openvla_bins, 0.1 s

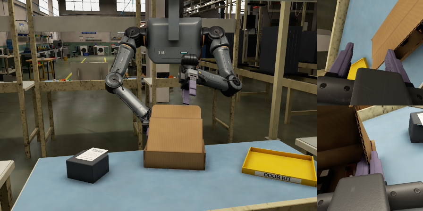R -38 139 1225, -11 38 -92, -99 0 12, 6. L 132 -35 1199, -6 84 -54, -29 50 81, 62. Base. Camera 513, 0 -97 -23

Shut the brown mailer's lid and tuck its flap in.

128 128 128 128 128 128 13 114 128 126 135 143 119 169 128 128 128
